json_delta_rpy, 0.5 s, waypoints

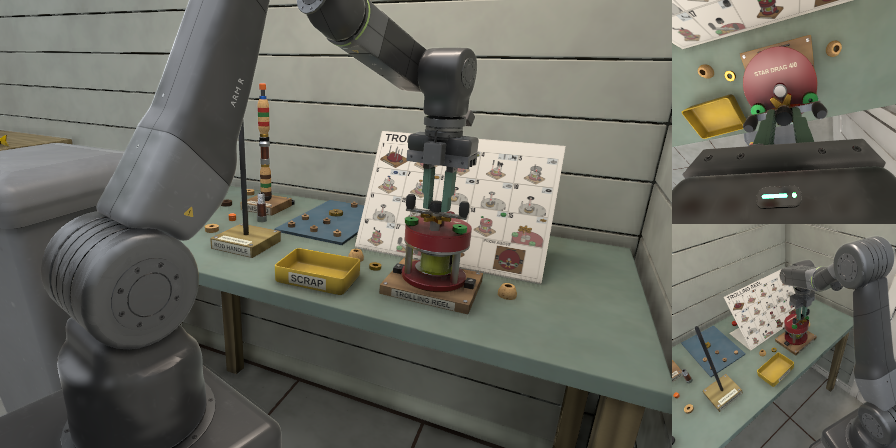R 600 -57 182, 0 0 -100, 15 -99 0, 24. Base. Camera -113 -454 417, 70 63 -33, 67 -74 2

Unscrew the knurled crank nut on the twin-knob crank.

{"arm": {"position": {"x": 0.0, "y": 0.0, "z": -0.3}, "rotation": {"roll": 0.1, "pitch": 0.1, "yaw": 68.8}, "grip": 0.00}}
